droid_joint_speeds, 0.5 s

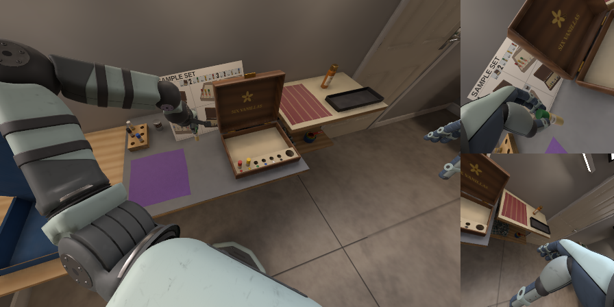R joints 160 52 56 111 77 -16 -35, 458 -277 383, -1 0 -100, 100 0 -1, 81, tips 13 -10 103, 18 89 104, 3 90 105, -11 90 102. L joints 147 48 21 121 52 17 -7, 479 350 163, -1 0 -100, -90 -44 1, 10, tips 12 -27 104, 20 -50 105, 5 -50 105, -9 -36 47. Torso joints 787. Base. Head 24 55. Camera 120 30 650, 52 23 -82, 41 -91 0

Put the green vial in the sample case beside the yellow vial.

[0.00, 0.00, 0.00, 0.00, 0.00, 0.00, 0.00, 0.00, 0.000, 0.000, 0.000, 0.000, 0.000, 0.000, 0.000, 0.000, 0.000, 0.000, 0.000, 0.000, -0.28, -0.62, 0.39, 0.04, -0.01, -0.05, 0.49, 1.00, 0.000, 0.000, 0.000, 0.000, 0.000, 0.000, 0.000, 0.000, 0.000, 0.000, 0.000, 0.000, 0.000, 0.000, 0.000, 0.000, 0.00, 0.00]
